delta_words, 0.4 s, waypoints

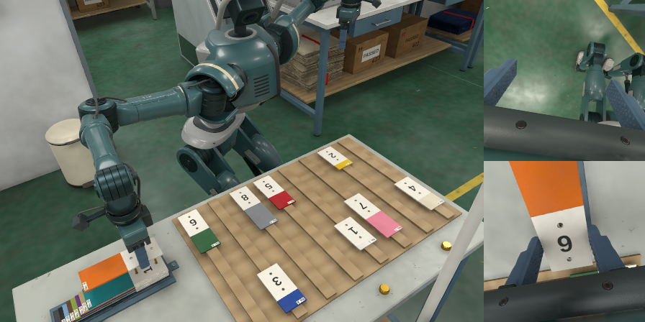R -267 667 510, -2 100 -1, -53 0 85, 55. L 356 556 1355, 1 100 0, -47 1 -88, 110. Base. Camera 1570, -4 63 77, 100 6 0

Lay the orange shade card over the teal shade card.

R down 8 close 10 L right 0
